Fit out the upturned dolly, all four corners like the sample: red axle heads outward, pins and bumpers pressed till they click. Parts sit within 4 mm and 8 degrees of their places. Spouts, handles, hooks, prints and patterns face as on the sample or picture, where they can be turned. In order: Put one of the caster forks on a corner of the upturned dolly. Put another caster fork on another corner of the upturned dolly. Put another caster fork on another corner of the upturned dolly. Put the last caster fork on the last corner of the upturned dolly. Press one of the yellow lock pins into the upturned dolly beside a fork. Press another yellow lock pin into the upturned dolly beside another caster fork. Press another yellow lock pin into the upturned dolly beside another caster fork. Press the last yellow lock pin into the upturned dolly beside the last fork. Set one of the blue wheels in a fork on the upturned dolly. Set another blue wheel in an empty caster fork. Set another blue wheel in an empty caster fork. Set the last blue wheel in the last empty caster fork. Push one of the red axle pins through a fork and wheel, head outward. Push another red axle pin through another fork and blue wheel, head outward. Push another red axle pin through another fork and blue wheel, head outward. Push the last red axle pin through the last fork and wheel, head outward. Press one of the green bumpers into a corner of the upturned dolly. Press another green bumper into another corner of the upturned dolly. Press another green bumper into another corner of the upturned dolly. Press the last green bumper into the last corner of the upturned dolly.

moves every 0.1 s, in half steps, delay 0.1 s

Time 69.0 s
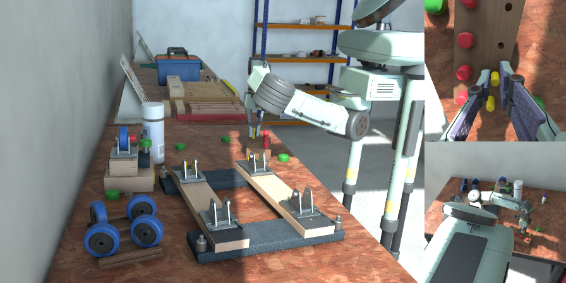C518 R543606620500600500400500496013e545552530

hold
hold
hold
R500480500
R500458500e510478500
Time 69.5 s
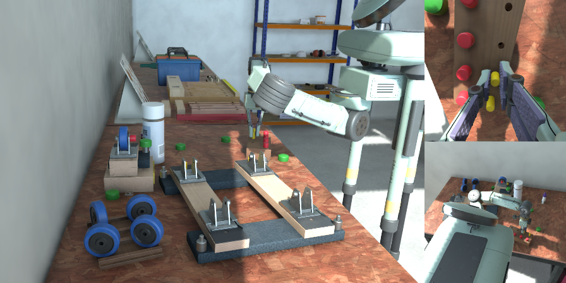C518 R543606620500600500400500496012e545552530

R501436494500498500500
R503428481500494500500
R505446448500486500500
R510468413500480500500e559502426
R513482396500476498500e573512413
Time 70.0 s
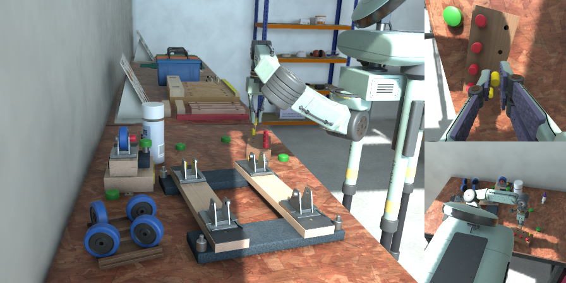C518 R544591612500600501401500489012e550547525

R513488394498474498500e577522414
R512490392498474498500e583528419
R514492392498474498500e592526426
R514492392498472498500e616506433
R512494392498474500500e624502444
